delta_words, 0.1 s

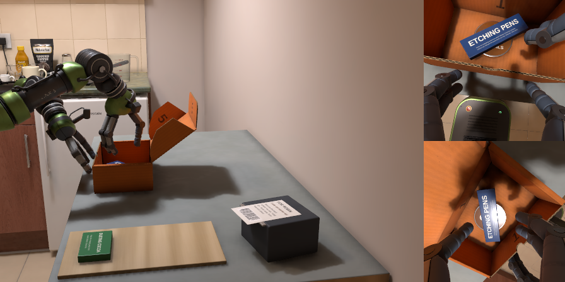R -239 342 1184, 3 100 1, -68 3 -74, 66, tips 0 -42 146, 12 41 147, -12 41 147. L -342 391 1181, 49 87 7, 22 -5 -97, 100, tips 0 59 145, 12 -58 146, -12 -58 147. Base. Camera 444, 0 27 96, 100 0 0

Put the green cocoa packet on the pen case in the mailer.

R right 6 up 14 near 75 cw 4 tipright 1 open 4t500498500i500502500m500502500 L right 0 tipaway 0 open 1t500500500i500500500m500500500 B500500500
